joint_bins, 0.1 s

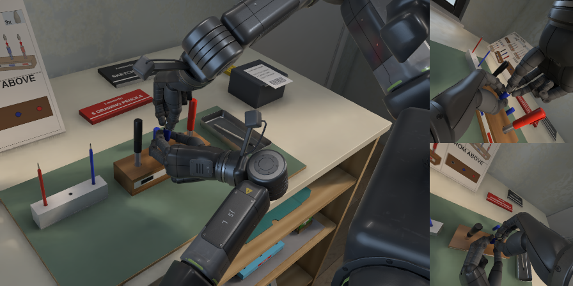R joints 137 24 -117 112 83 -83 113, 502 -108 930, 0 -1 -100, 87 -49 0, 2, tips 16 36 124, 24 54 125, 6 52 125, -10 40 60, -21 40 54. L joints 54 -3 -77 107 -39 -105 152, 502 -105 892, 85 -49 -21, -50 -87 1, 8, tips 15 -35 124, 24 -56 125, 6 -59 125, -10 -42 56, -22 -42 50. Torso joints 174. Base. Camera 136 432 1376, 35 -72 -60, -85 -51 12

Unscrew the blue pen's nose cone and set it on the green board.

126 142 129 133 122 150 90 0 128 128 128 128 128 128 128 128 128 128 128 128 127 128 127 128 128 128 128 128 128 128 0 128 128 128 128 128 128 128 128 128 128 128 128 128 128 128 129 128 128 128
